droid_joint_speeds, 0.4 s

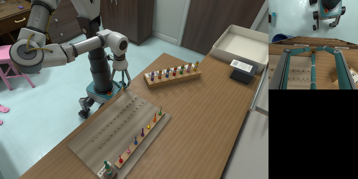R joints 41 64 -77 137 52 -84 21, 351 -229 28, 0 0 -100, 62 78 0, 24, tips 0 -18 199, 16 10 199, -16 9 199. Torso joints 395. Base. Camera 724 -790 724, -31 60 -74, 89 45 -1

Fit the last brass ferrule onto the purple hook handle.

[0.08, 0.00, -0.05, -0.03, 0.04, 0.03, -0.68, 0.86, 0.000, 0.000, 0.000, 0.000, 0.000, 0.000, 0.000, 0.000, 0.000, 0.000, 0.000, 0.000, 0.000]
